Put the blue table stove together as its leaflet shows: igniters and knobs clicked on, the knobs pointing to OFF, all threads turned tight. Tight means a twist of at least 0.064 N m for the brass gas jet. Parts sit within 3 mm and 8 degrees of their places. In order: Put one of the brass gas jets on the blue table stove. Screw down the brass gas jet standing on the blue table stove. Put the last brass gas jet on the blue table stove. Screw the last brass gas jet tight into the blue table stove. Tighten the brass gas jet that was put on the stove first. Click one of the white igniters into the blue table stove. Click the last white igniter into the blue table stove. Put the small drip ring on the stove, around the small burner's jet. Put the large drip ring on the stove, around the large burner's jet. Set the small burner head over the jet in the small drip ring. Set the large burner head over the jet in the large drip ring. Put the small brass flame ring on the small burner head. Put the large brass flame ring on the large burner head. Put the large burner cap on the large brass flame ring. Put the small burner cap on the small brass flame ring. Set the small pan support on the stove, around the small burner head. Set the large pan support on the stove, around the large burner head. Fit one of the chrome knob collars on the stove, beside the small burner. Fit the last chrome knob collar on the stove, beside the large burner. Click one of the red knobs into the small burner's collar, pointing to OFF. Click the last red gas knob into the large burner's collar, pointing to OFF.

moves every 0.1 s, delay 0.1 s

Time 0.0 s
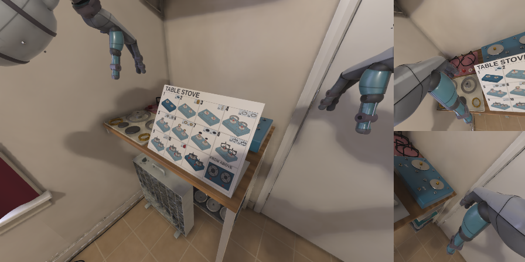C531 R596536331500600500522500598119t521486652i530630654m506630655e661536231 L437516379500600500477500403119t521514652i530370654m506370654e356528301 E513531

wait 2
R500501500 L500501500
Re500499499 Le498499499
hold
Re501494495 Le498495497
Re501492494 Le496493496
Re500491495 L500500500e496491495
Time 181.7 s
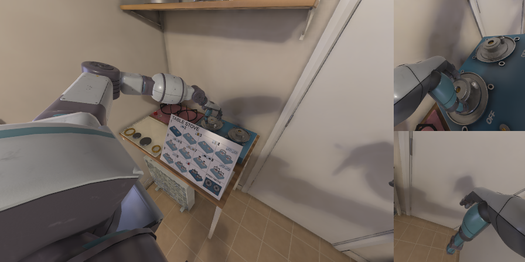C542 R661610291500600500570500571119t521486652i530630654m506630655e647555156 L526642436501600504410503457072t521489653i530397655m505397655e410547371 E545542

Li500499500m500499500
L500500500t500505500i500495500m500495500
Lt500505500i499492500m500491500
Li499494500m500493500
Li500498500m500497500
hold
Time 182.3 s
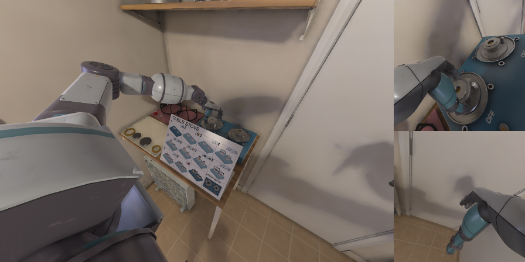C542 R661610291500600500570500571119t521486652i530630654m506630655e647555156 L526642436501600504410503457085t521494654i530389655m505389655e410547371 E545542

L500493500t500497500i500501500m500504500
L499480500500498500500t500496500i500504500m500505500
L491469499500495499500i500508500m500505500
L477466497500493499500t500497500i500508500m500505500
L461473495500492499500t500497500i500503500m500505500
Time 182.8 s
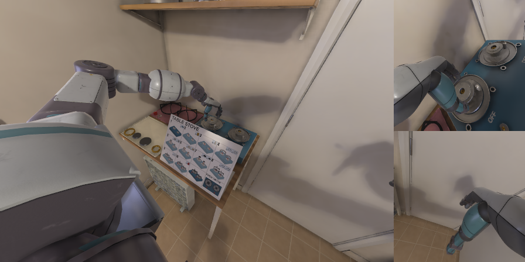C542 R661610291500600500570500571119t521486652i530630654m506630655e647555155 L522632435502600504412504452075t521490654i530396655m505394655e403545368 E545542

L452482494501492499500t500497500i500502500
L447492494500491499500t500501500i500499500m500501500
L446497494500491499500t500497499i500502499m500502499
L446499494500490499500t500500499i500501500m500500499
L447500493500490499500t500499500m500501500
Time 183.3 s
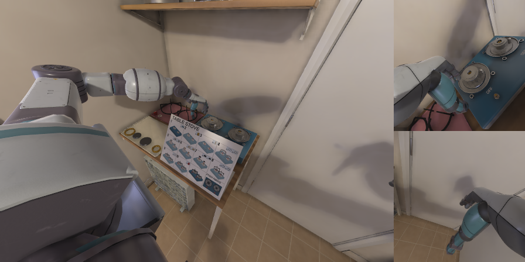C542 R661610291500600500570500571119t521486652i530630654m506630655e647555155 L496627432503600506421506439068t522487653i530398655m505399654e381546354 E545542

L447500493500490498500t500499500m500499500
L446500493501490498500e463505465
L446502492500489499500t500499500e465508463
L447505490500489499500
L450508486500490499500
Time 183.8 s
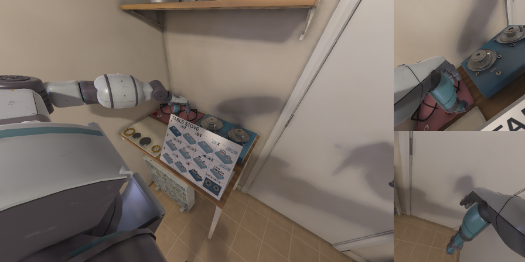C542 R661610291500600501570499571119t521486652i530630654m506630655e647555155 L470627428505600508434509425068t522486653i530398655m505398654e363548335 E545542

L452516480500490499500
L457521476501490499500e475505462
L461525473501490499500e477508462
L465529471500491499500e480512463
L468531469500491499500
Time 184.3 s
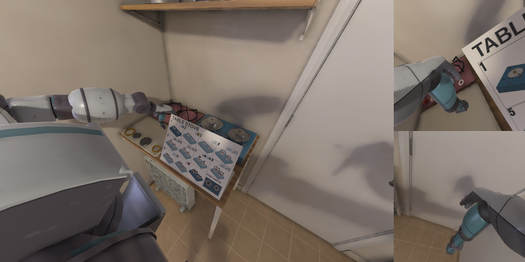C542 R661610292500600501570500571119t521486652i530630654m506630655e647555156 L450637418506599510447511416068t522486653i530398655m505398654e352551320 E545542

L472531470500492500500
L477526474500494500500
L481521479500495499500e491513474
L485517483
L491511489500498500500
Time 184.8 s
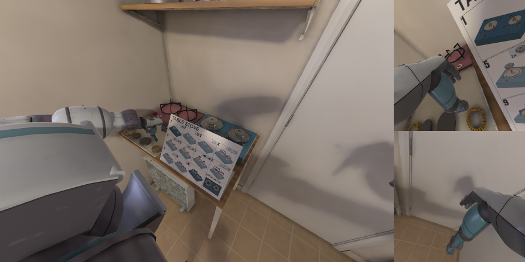C542 R661610291500600500570500571119t521486652i530630654m506630655e647555155 L437650403506599511458512410068t522486653i530398655m505398654e344557301 E545542

L496505495
hold
hold
hold
L500511501
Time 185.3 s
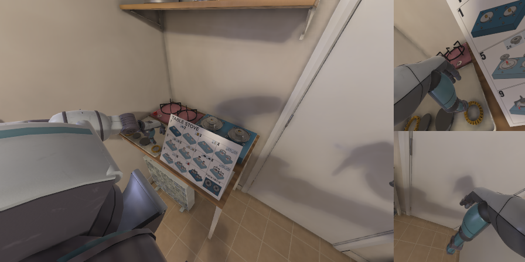C542 R661610291500600500570500571119t521486652i530630654m506630655e647555155 L436652402506599510458512410068t522486653i530398655m505398654e344558300 E545542

L499522501
L499527501
L500524501
L501518500e502514500
L500512500e501511499
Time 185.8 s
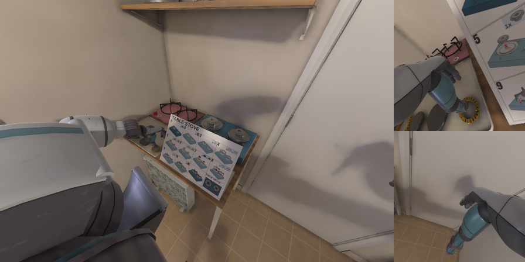C542 R661610291500600500570500571119t521486652i530630654m506630655e647555155 L436663402506599510458512410068t522486653i530398655m505398654e346563302 E545542

L501505502e501506501
L503502504e502500506
L505501507
L506500509
L507500510
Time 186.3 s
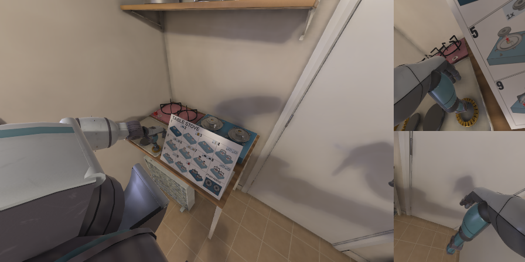C542 R661611292500600500570500571119t521486652i530630654m506630655e647555156 L437665405506599510458512410069t522487653i530398655m505398654e347564305 E545542

L507500509
L506500507
L504499506
L502493503
L500487500t500499500
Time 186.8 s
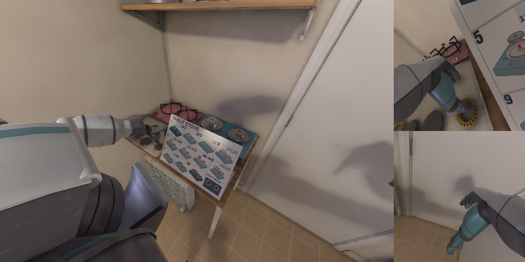C542 R661610291500600500570500571119t521486652i530630654m506630655e647555156 L440664409506599510458512410069t522487653i530398655m505398654e349564310 E545542

L497482495
L495481489498500501500
L493486481495500502500e493487488
L490494476493500504500
L490499476493500504500
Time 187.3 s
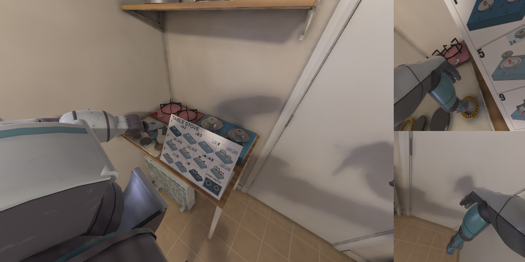C542 R661610291500600500570500571119t521486652i530630654m506630655e647555156 L437656401503600505458506409068t522486653i530398655m505398654e346558305 E545542

L493499482494500503500
L496500490
L498501496
hold
hold
L500509500
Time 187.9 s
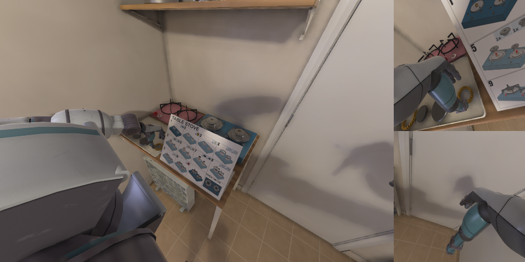C542 R661610291500600500570500571119t521486652i530630654m506630655e647555155 L435656396500600500458500409068t522486653i530398655m505398654e345555303 E545542

L499517499
L498521499e502509503
L499519500
L500515500499500499500
L500510499
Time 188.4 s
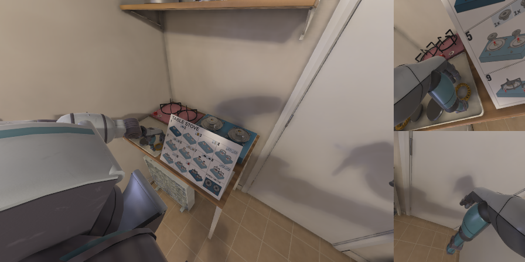C542 R661610291500600500570500571119t521486652i530630654m506630655e647555155 L434664396500600500458500409068t522486653i530398655m505398654e346558305 E545542

L499505499500500500500
hold
Li500500499
L500502500t500498500i500501499m500502500
Lt500495500i500505500m500505500
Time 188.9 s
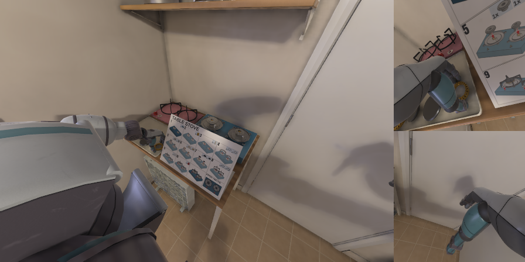C542 R661610291500600500570500571119t521486652i530630654m506630655e647555156 L434666396501600500458500409068t522486653i530397655m505398654e346558306 E545542

Lt500491500i500508500m500508500
Lt500489500i500510500m500511500
Lt500498500i500502500m501500500
Lt500493500i500503500m501500500
Lt501487498i500505499m500502499
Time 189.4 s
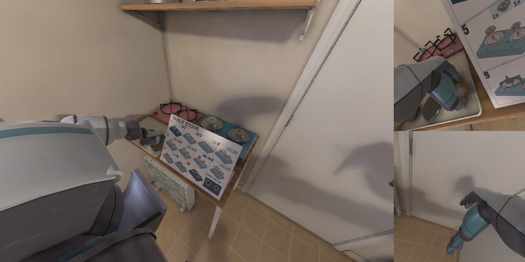C542 R661610291500600500570500571119t521486652i530630654m506630655e647555156 L435666396501600499458500409055t522480653i530405654m506404654e346558306 E545542

Lt501485498i500507499m500505499
Lt501484498i500510499m500508499
Li500511499
Lm500508499
Lt501484497
L499502500
hold
L500495502
L503484505
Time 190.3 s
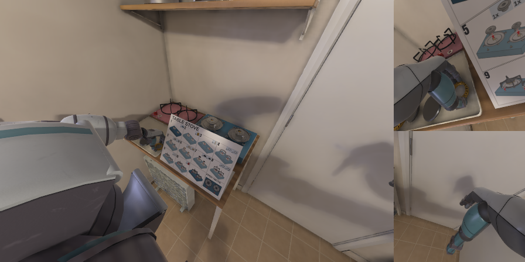C542 R661610291500600500570500571119t521486652i530630654m506630655e647555156 L435666396501600499458500409051t522477653i530407655m505405655e346558306 E545542

L509471512500501500500e501490505
L515463520500502500500e504490512
L521460526500503500500e508490520
L524460531500503500500e511490526
L525462532500503500500e513493527
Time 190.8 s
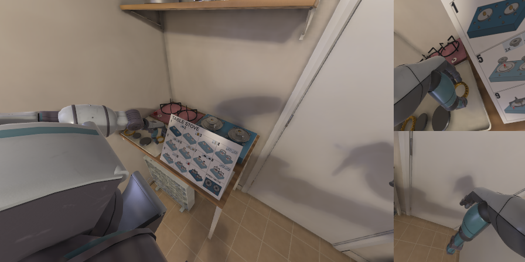C542 R661610291500600501570499571119t521486652i530630654m506630655e647555156 L440652403501600500456500410051t522477653i530407655m505405655e348554310 E545542

L525462533500503500500e515495528
L527463532500504501500e516495529
L530462531500504500500e518495530
L536467525500503500500e520495532
L542475518500503500500e523497533
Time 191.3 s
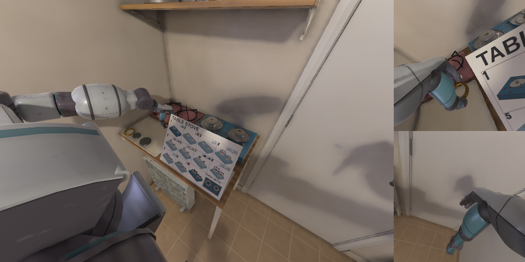C542 R661610291500600500570500571119t521486652i530630654m506630655e647555155 L454631420501600499450499414051t522477653i530407655m505405655e357550327 E545542

L550480510501504500500e524495533
L553490501500504501500
L556492495501504500500
L555497491501504500500
L554500489500504500500
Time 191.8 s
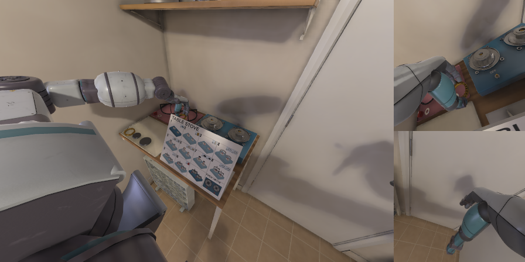C542 R661610291500600500570499571119t521486652i530630654m506630654e647555155 L477624423500600499445499417051t522477653i530407655m505405655e368548341 E545542

L555499489500504499500
L555500489500504499500
L555500489500504500500
L555500489500504500500e540493529
L556500489501503500500e542492528
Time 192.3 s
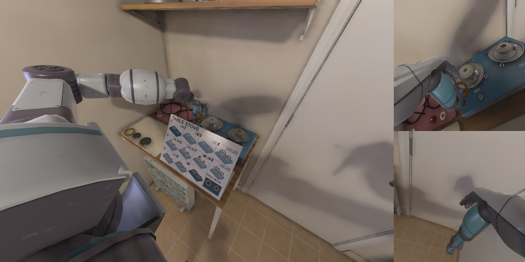C542 R661610291500600500570500571119t521486652i530630654m506630654e647555155 L505624418500600499439499421051t522477653i530407655m505405655e384545356 E545542

L555499489501503499500e543492526
L554500488500504500500
L554500489500504500500
L555498489500503499500
L555500489500503499500
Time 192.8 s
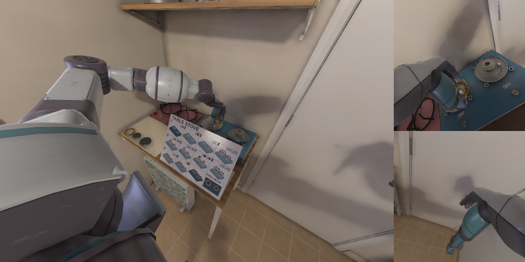C542 R661610291500600500570500571119t521486652i530630654m506630654e647555155 L535624412500600499434499425051t522477653i530407655m505405655e410541371 E545542

L555499489501503500500e549495517
L553502489501503500500e549495515
L550505490501503500500e546498512
L540512491e539504508
L529517494500502499500e529506505
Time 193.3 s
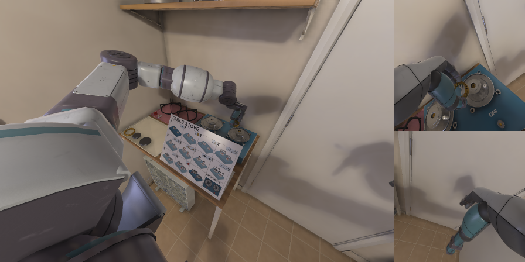C542 R661610291500600500570500571119t521486652i530630654m506630654e647555155 L561626407499600499430499429051t522477653i530407655m505405655e434541379 E545542

L516520497t500484498m501508498
L505521498
L500513500
hold
hold
